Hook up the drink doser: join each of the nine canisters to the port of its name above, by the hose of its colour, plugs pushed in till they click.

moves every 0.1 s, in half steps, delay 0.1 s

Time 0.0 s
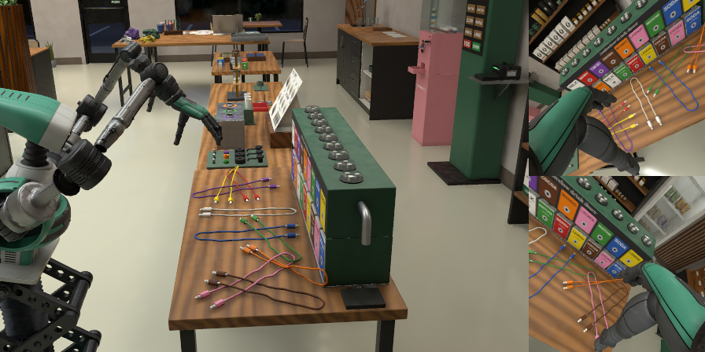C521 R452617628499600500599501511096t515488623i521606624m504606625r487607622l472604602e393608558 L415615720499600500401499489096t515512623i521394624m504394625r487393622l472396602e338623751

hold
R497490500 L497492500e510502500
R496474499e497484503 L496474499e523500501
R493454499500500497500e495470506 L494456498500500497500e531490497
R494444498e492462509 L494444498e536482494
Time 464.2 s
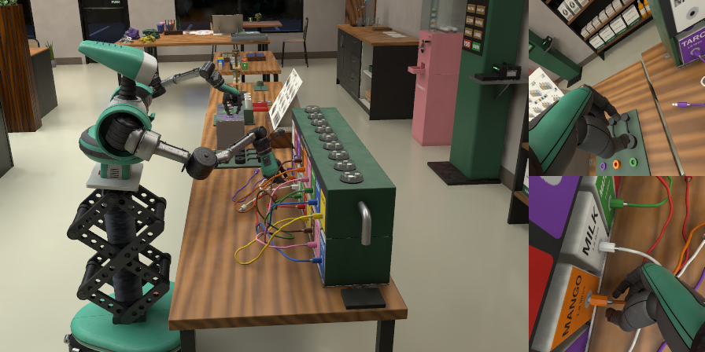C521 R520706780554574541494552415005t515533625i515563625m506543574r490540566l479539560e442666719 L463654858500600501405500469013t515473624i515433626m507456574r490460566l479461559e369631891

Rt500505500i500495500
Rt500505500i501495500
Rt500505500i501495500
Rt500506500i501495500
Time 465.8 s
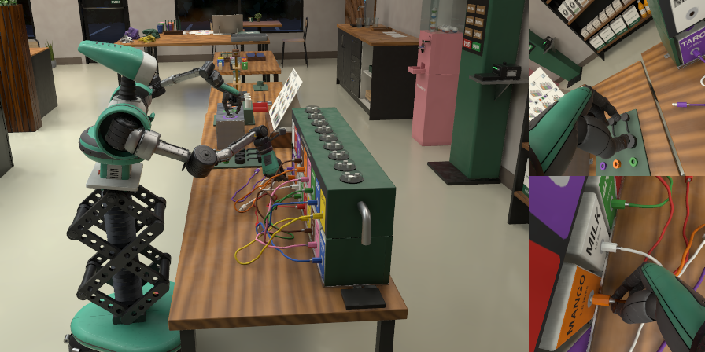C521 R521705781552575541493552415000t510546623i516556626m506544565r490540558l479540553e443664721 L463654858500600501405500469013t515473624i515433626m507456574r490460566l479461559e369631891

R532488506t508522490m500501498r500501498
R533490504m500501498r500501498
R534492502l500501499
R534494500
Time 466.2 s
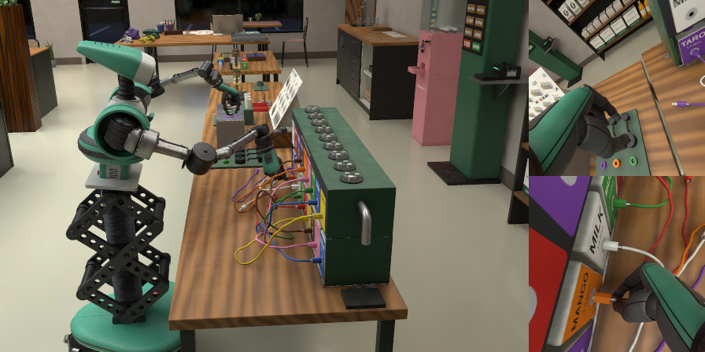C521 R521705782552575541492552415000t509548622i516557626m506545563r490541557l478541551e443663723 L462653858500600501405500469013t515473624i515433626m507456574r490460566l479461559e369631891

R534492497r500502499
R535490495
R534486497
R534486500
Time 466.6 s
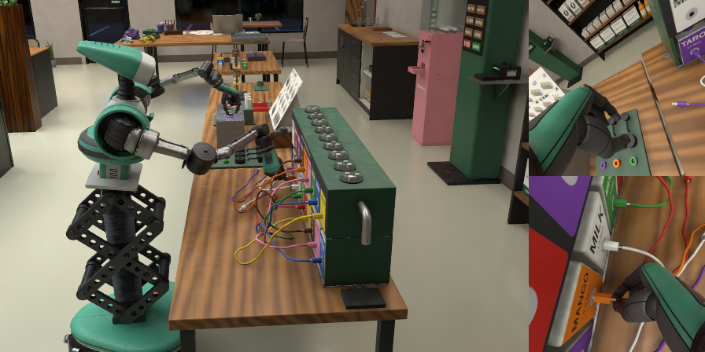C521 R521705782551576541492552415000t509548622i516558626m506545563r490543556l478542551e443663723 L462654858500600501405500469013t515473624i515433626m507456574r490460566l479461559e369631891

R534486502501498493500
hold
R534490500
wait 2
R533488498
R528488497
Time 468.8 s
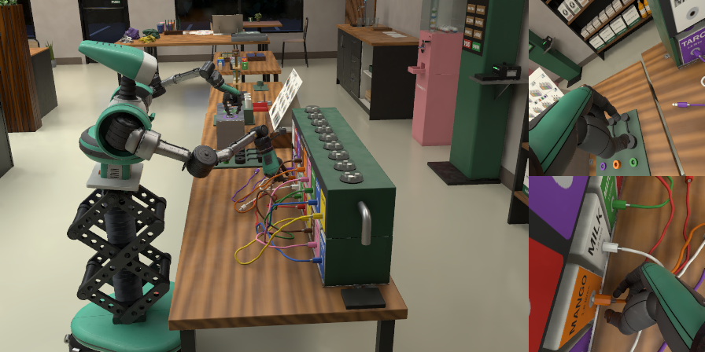C521 R520706780553574541493552415014t516526624i515567625m506543571r490541564l478540558e442665720 L464654858500600501405500469013t515473624i515433626m507456574r490460566l479461559e369631891

R493508499t499503500m500500502r500500503l501500501
Ri500497500m500500502r500500502
Rm500500502l500500501
Rt500502500i500495499m500501502
Rt500504500i500495500r500500499
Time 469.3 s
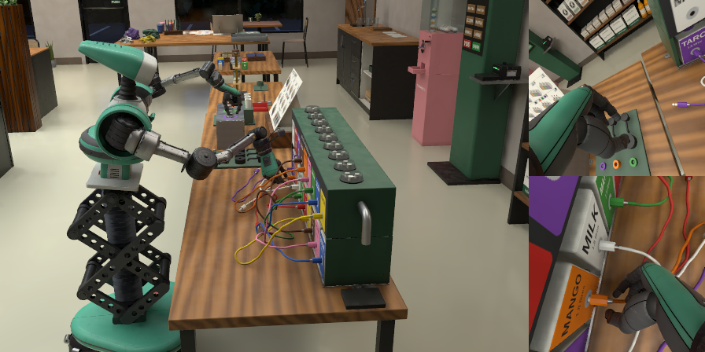C521 R519707780553574541493552415010t515529624i515564625m507543573r490540567l478540559e442666720 L463654858500600501405500469013t515473624i515433626m507456574r490460566l479461559e369631891

Rt500504500
Rt500504500i501496500
Rt500504500i501495500
Rt500504500
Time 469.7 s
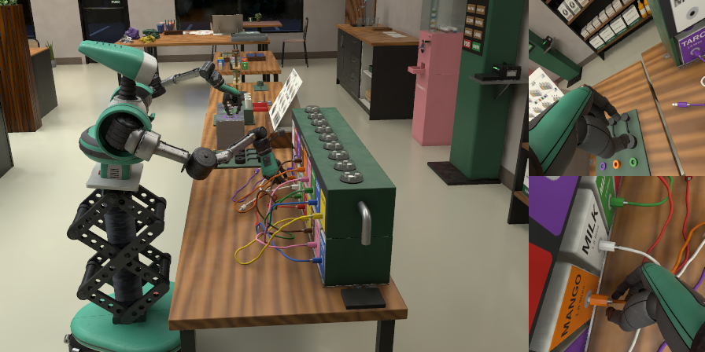C521 R519707780553574541493552415004t515533624i516559625m507544574r490540566l478540559e442666720 L463654858500600501405500469013t515473624i515433626m507456574r490460566l479461559e369631891

Rt499504500i500496500
Rt499504500i500495500
Rt500504500
Rt500504500i501495499
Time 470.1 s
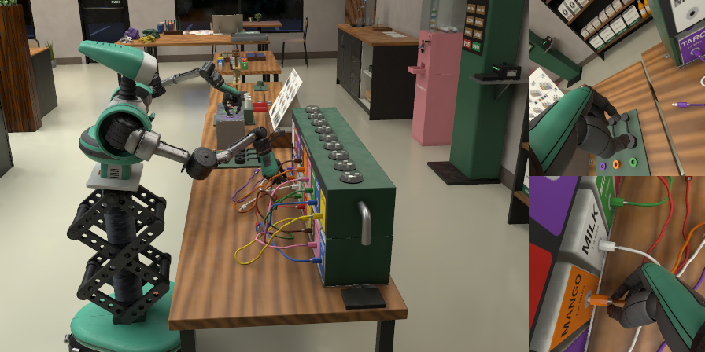C521 R519707780553574541493552415000t515538624i516555626m506544574r490540566l478540559e442666719 L463654858500600501405500469013t515473624i515433626m507456574r490460566l479461559e369631891

Rt500501500i500497499
Rt501508497i502489496m500500499r500500499l501500499
Rt502513495i503485495m500500497r500500497l501500497
hold
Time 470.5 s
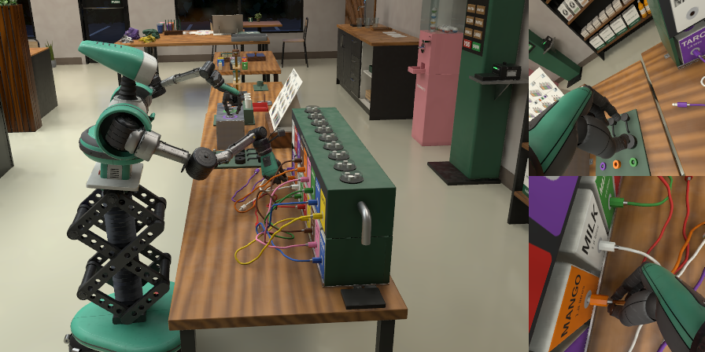C521 R519707780553574541493552415000t515539624i517552626m507544573r490540564l479540557e442666719 L463654858500600501405500469013t515473624i515433626m507456574r490460566l479461559e369631891

Rm500500497r500500497
Ri501486494m500500497r500500497l501500498
Rt501515494i501483493m500500497l501501498
Rt502518493i502481492m500500497r500500497l500501498
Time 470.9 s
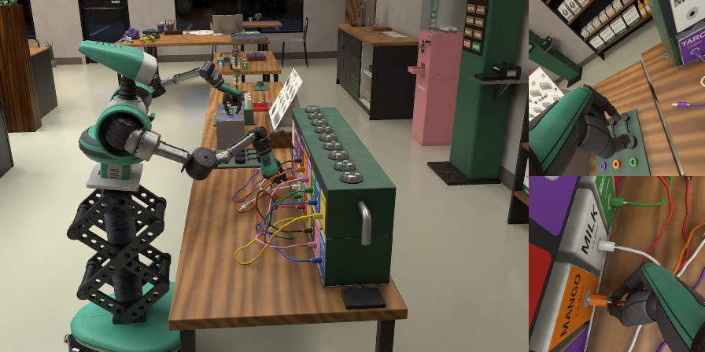C521 R519707780553574541493552415000t515540624i520551626m507544569r490540561l479540555e442666719 L463654858500600501405500469013t515473624i515433626m507456574r490460566l479461559e369631891

R502498501t502518493m500500497r500500497l500500498
R504498501t502520492i499479490m500500497l500500498
R506498502t503522490i502477488m500500497r500501497l500501498
R509492502t504524490i504475487m500500497l500501498
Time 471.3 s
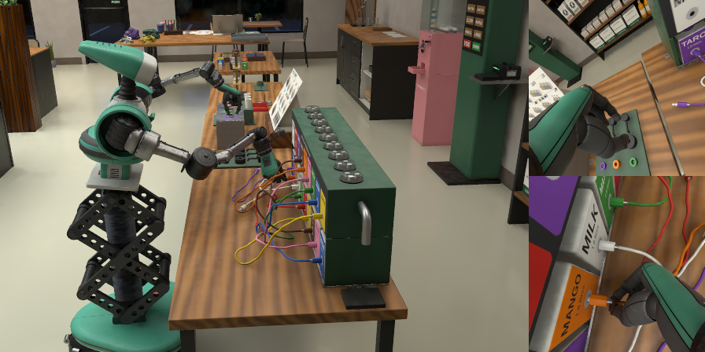C521 R519707780553574541493552415000t514541623i518550625m507544566r490540559l479541553e442666720 L463654858500600501405500469013t515473624i515433626m507456574r490460566l479461559e369631891

R512486502
R519484505500500497500m500501498r500501499l500501499
R525486508
R529484509r500501499
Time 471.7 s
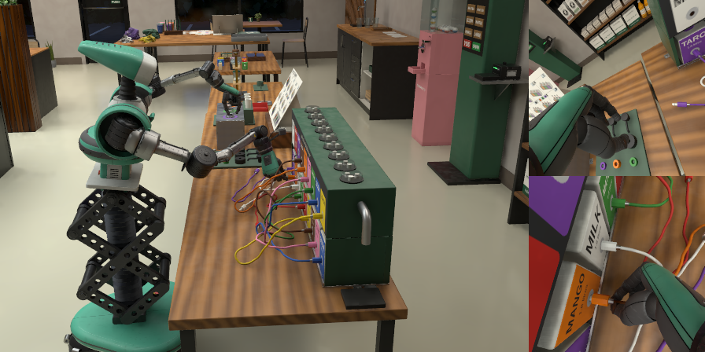C521 R520706781552575541493551414000t511544622i516552626m507545563r490541557l478542551e442665722 L463654858500600501405500469013t515473624i515433626m507456574r490460566l479461559e369631891

R533486507r499501499
R535488505
R536492504r499501499
R537492499
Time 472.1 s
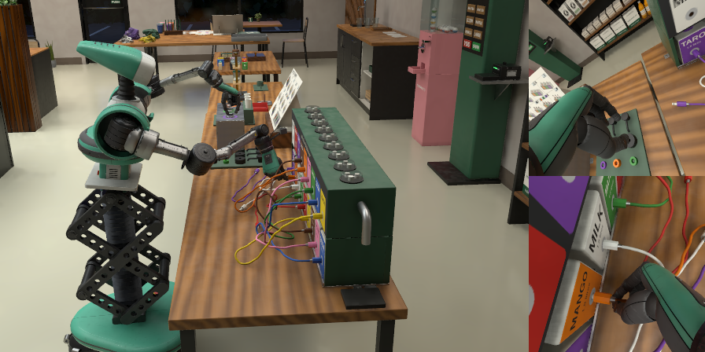C521 R521705782552575541492551415000t510547621i516555626m507545563r490542556l478542551e442663724 L462653858500600501405500469013t515473624i515433626m507456574r490460566l479461559e369631891

R507504501500500500500 B500500500
hold
hold
Rt507517492
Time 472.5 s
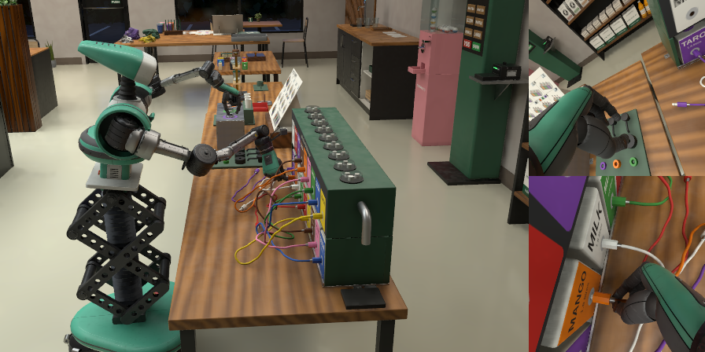C521 R521706782551576540492551414000t510547622i516553626m507545563r489543556l478542551e442664723 L463654858500600501405500469013t515473624i515433626m507456574r490460566l479461559e369631891

hold
hold
R521490499501498496500 L503500500
R535480498502498494500
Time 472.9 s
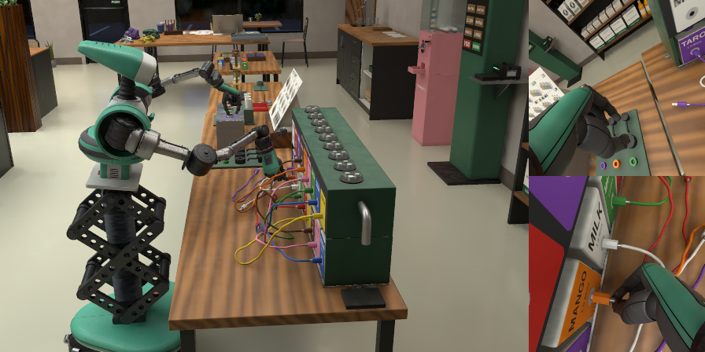C521 R521706782551576541492551414000t510547621i516553626m507545563r489543556l478542551e442664723 L463654858500600501405500469013t515473624i515433626m507456574r490460566l479461559e369631891

R537478497
R537478497501500493500
R536480494
R536480491i506470486
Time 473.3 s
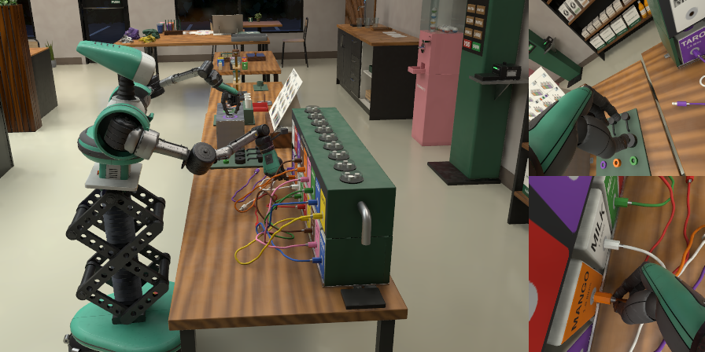C521 R521706782551576541493551414000t509548621i516556627m507545563r489543556l478542551e442663724 L462653858500600501405500469013t515473624i515433626m507456574r490460566l479461559e369631891

hold
R506504499500500500500 B500500500
hold
hold
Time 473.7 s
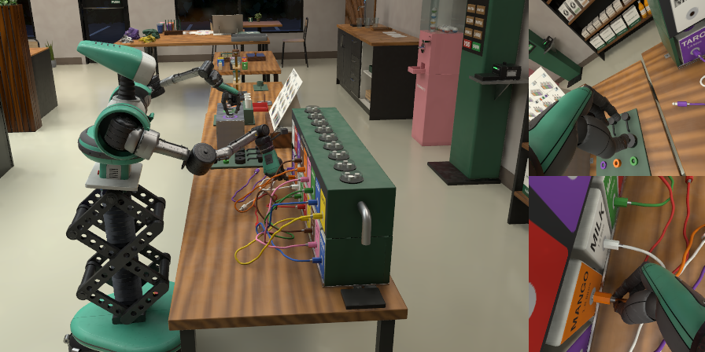C521 R521706782550576541492551414000t510548621i516553626m507545563r489543556l478542551e442664724 L463654858500600501405500469013t515473624i515433626m507456574r490460566l479461559e369630891

hold
hold
hold
Rt507514494i505474488r500501500
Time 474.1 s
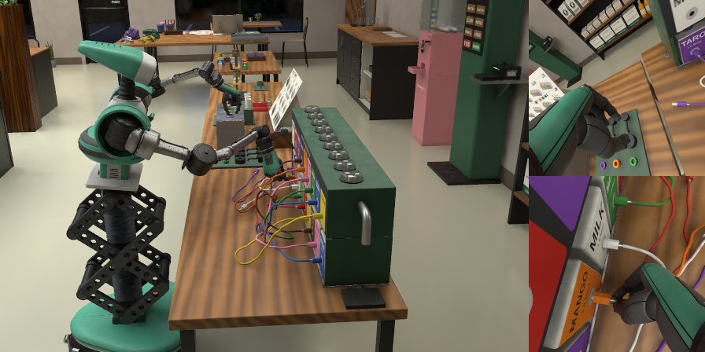C521 R521706782550576541492551414000t510548621i516553626m507545563r489543556l478542551e442664724 L463654858500600501405500469013t515473624i515433626m507456574r490460566l479461559e369631891

R508496499t506502498i502487494m500499504r501498502l500499501
Rt506487503i500504499m500500507r501498507l501499504
Rt506482503i499511499m500499510r501497507l501496506
R506496499t506481504i499513500r500499509l501498507
Rt503487502i499511500m500499504
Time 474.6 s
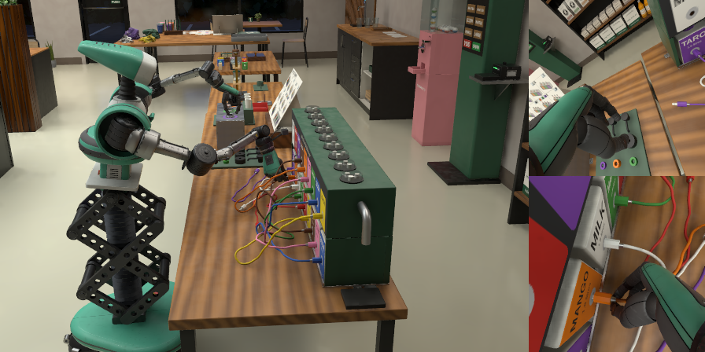C521 R521706782551576541493551414002t515535624i516560625m507544571r491540562l479539556e442664724 L463654858500600501405500469013t515473624i515433626m507456574r490460566l479461559e369631891

Rt500496501i499507500m500500502r499500504
Rt499501500i499501500r499501503l500500501
Ri500498500
R500500497500500497500i500496500r500501500
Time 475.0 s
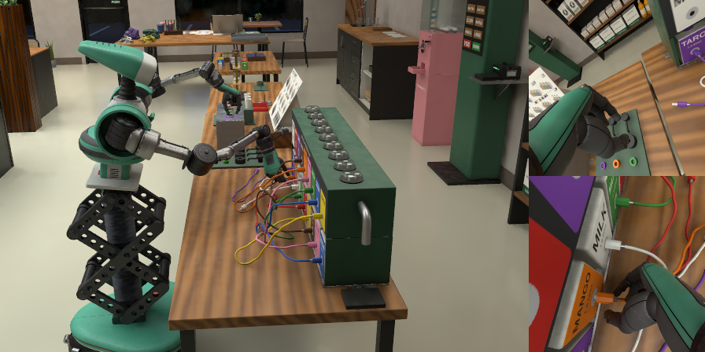C521 R522706782551576541493551415013t515528625i515568625m507544574r490540568l479539559e442664724 L463654858500600501405500469013t515473624i515433626m507456574r490460566l479461559e369631891

R499500494501500496500r500500498
R498502493502500494500
R497502495
R493504496500500497500
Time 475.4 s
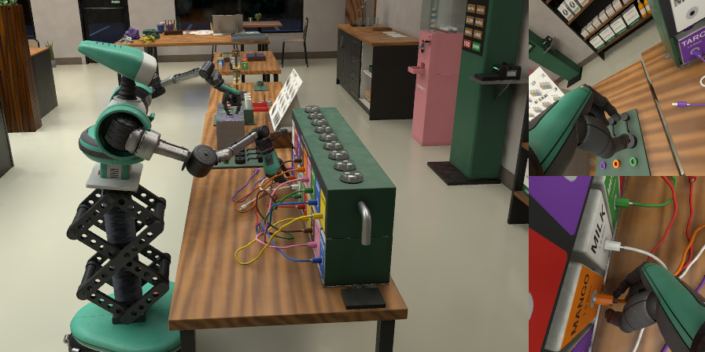C521 R522706781553574542494552415011t515529625i515565625m507544574r490540567l479539560e442666721 L463654858500600501405500469013t515473624i515433626m507456574r490460566l479461559e369631891

R490502500
R493502499
hold
hold
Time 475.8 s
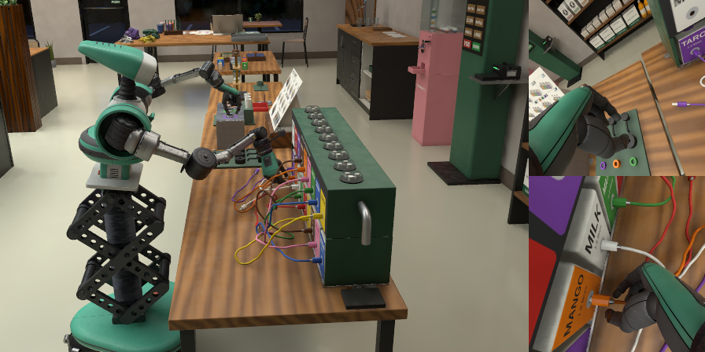C521 R520707781553574542495552415011t515529625i515565625m507544574r490540566l479539560e441667720 L463654858500600501405500469013t515473624i515433626m507456574r490460566l479461559e369631891

Rt500506500i501495500
hold
Rt500506500
Rt500506499i500495500
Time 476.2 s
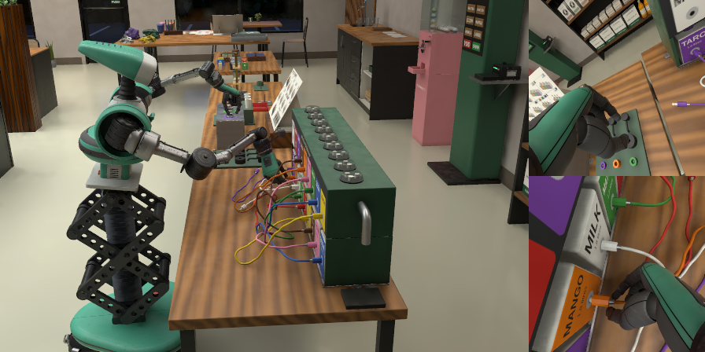C521 R520707781553574542495552415003t515534625i516560625m507544574r490540566l479539560e441667720 L463654858500600501405500469013t515473624i515433626m507456574r490460566l479461559e369631891

Rt500501499i500496500
Ri500495500
Ri501495500
Ri501495500
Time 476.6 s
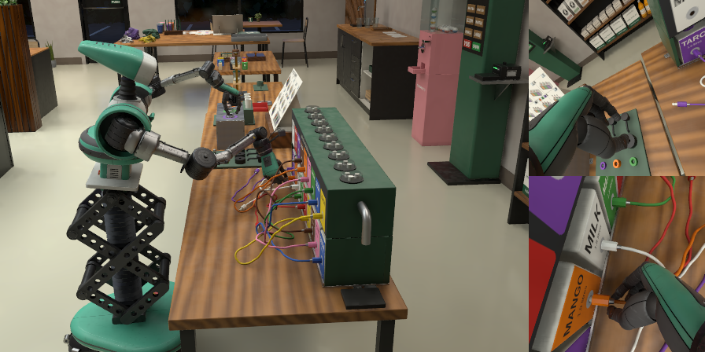C521 R520707781553574542495552415000t514535624i516555626m507544574r490540566l479539560e441667720 L463654858500600501405500469013t515473624i515433626m507456574r490460566l479461559e369631891

Rt501499500i501495499
Rt501503499
Rt502511497i502489495m500500497r500500497l500500498
Rt502513496i502488495l501500497
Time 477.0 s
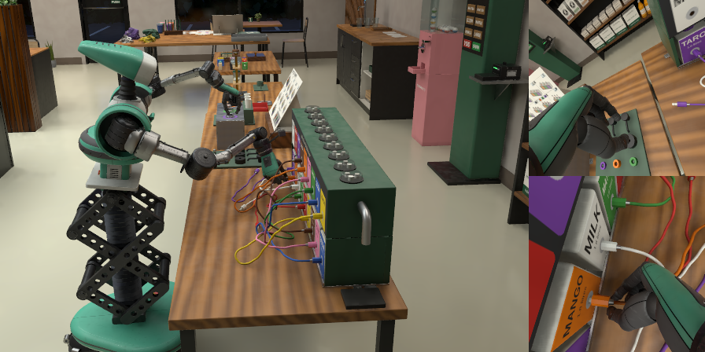C521 R520707781553574542495552415000t515537623i517551625m507544573r490540565l478539558e441667720 L463654858500600501405500469013t515473624i515433626m507456574r490460566l479461559e369631891

Rt502510497m500500497
Rt502510497i502489496m500500497r500500497l501501497
Rt502510497m500500497
Rt502512496i502487495m500500497r500500497l500500498
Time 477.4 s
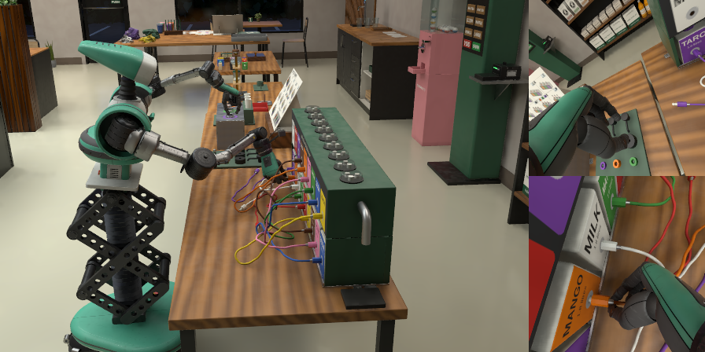C521 R520707781553574542495552415000t515538623i518551625m507544569r490540562l479540555e441667720 L463654858500600501405500469013t515473624i515433626m507456574r490460566l479461559e369631891

R503498500t502514495i502484493m500500497r500500497l500500498
R504498501t502517494i502482492m500500497l500500498
R507496501t503519492i504480490m500500497r500501497l500501498
R509488502t503521491i504478488m500500497l500501498
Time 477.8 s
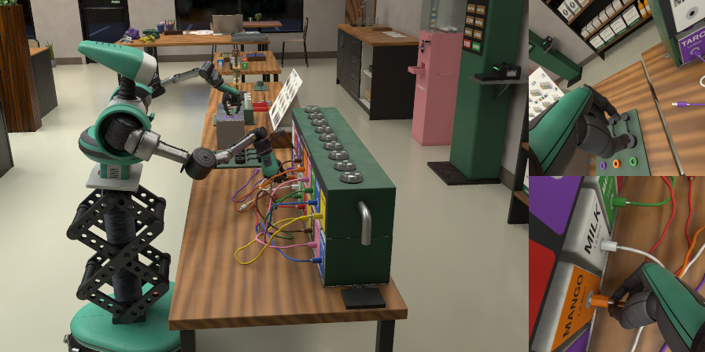C521 R520707781553574541494552415000t514539623i517550625m507544566r490540559l478540553e441667721 L463654858500600501405500469013t515473624i515433626m507456574r490460566l479461559e369631891

R516484503t503521491i504477488m500500497r500501498
R523482506t504521491m500501498r500501498
R530482507l500501499
R535482508m500501499r500501499
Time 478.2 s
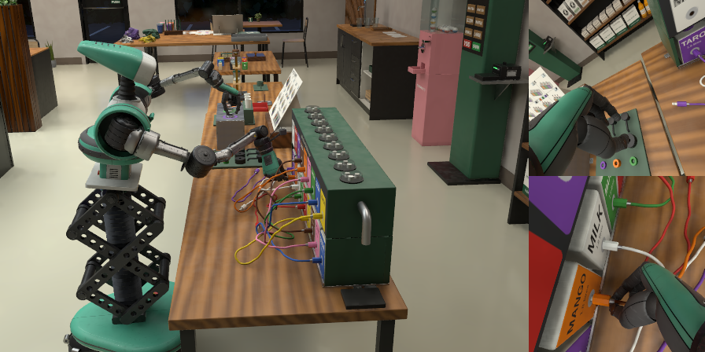C521 R521706781552575541494551414000t513542622i516553625m507545563r490541557l478541552e442665723 L462654858500600501405500469013t515473624i515433626m507456574r490460566l479461559e369631891

R538484508r500501499
R539488506e510472513
R540488502
R538488495i506469486r500501499
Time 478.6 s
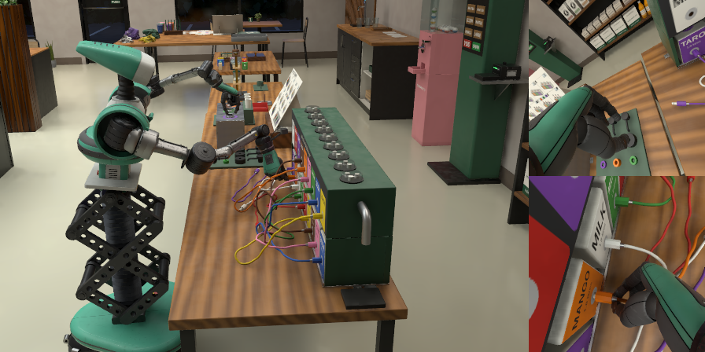C521 R522706783551575541493551415000t511547620i516558627m507545563r490542556l478542551e442662724 L462653858500600501405500469013t515473624i515433626m507456574r490460566l479461559e369631891

R535486492
R536482494
R535480495
R535480498
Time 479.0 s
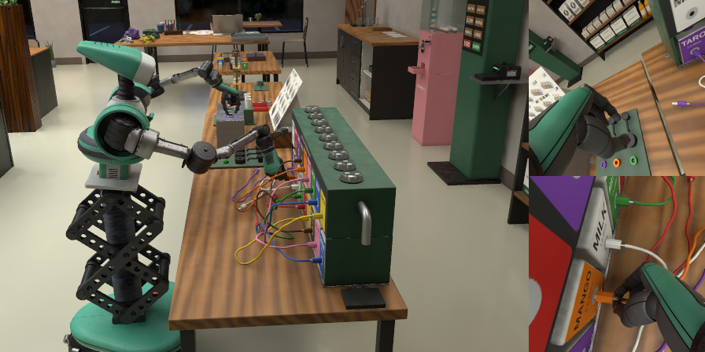C521 R522706783551575541493552415000t511547620i515559627m507545563r490543556l478542551e442662724 L462653858500600501405500469013t515473624i515433626m507456574r490460566l479461559e369631891

hold
R535484498
R506504499500500500500
hold
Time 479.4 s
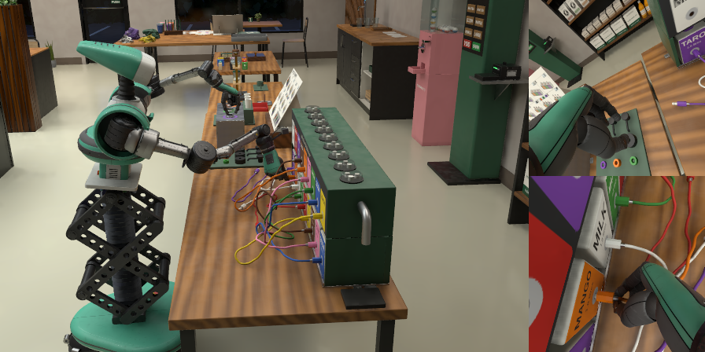C521 R521706782551575541491552415000t512546620i516555626m507545563r490543556l478542551e442663724 L463653858500600501405500469013t515473624i515433626m507456574r490460566l479461559e369631891

hold
hold
hold
R510494500t505515494
